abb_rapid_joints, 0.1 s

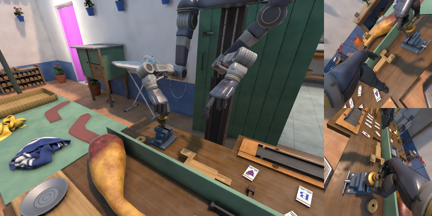R joints 5 20 -1 81 36 -90 -71, 477 -123 171, 0 0 -100, 32 95 0, 13, tips 17 27 106, 17 67 108, 6 44 72, -10 40 61, -22 39 56. L joints -90 38 105 118 -10 -78 -49, 411 118 234, 0 0 -100, -94 34 0, 96, tips 15 12 123, 24 -105 124, 6 -106 125, -10 -40 66, -21 -39 59. Torso joints 770. Base. Camera 996 284 555, -70 -55 -46, -60 80 -4
T_ROB_R: MoveAbsJ [4.8,19.7,-1.4,81.3,35.9,-89.5,-71.2], vmax, fine, tool0;
T_ROB_R: g_MoveTo 13.1;
T_ROB_R: Set_thumb [17.3,27.3,106.0];
T_ROB_R: Set_index [17.1,67.1,108.3];
T_ROB_R: Set_middle [6.1,43.6,72.0];
T_ROB_R: Set_ring [-9.8,40.4,61.4];
T_ROB_R: Set_little [-21.9,39.4,55.9];
T_ROB_L: MoveAbsJ [-89.9,37.9,105.2,118.1,-9.7,-78.4,-48.6], vmax, fine, tool0;
T_ROB_L: g_MoveTo 96.0;
T_ROB_L: Set_thumb [15.1,12.3,123.0];
T_ROB_L: Set_index [24.0,-105.4,124.3];
T_ROB_L: Set_middle [5.9,-106.2,125.3];
T_ROB_L: Set_ring [-9.8,-39.6,66.3];
T_ROB_L: Set_little [-21.0,-38.8,59.4];
Set_torso [770.5];
Set_base [0.0,0.0,0.0];

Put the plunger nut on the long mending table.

T_ROB_R: MoveAbsJ [1.0,11.1,-0.2,91.8,26.8,-77.0,-47.0], vmax, fine, tool0;
T_ROB_R: g_MoveTo 13.2;
T_ROB_R: Set_thumb [17.0,27.4,105.9];
T_ROB_R: Set_index [17.1,67.0,107.3];
T_ROB_R: Set_middle [6.1,43.2,73.4];
T_ROB_R: Set_ring [-9.9,40.4,63.1];
T_ROB_R: Set_little [-20.9,39.4,59.9];
T_ROB_L: MoveAbsJ [-89.9,37.9,105.2,118.0,-9.7,-78.4,-48.6], vmax, fine, tool0;
T_ROB_L: Set_thumb [15.1,12.0,123.1];
T_ROB_L: Set_index [23.6,-105.5,124.3];
T_ROB_L: Set_middle [5.5,-106.2,125.3];
T_ROB_L: Set_ring [-9.9,-39.7,66.0];
T_ROB_L: Set_little [-21.3,-39.2,59.7];
Set_base [0.1,0.0,0.0];
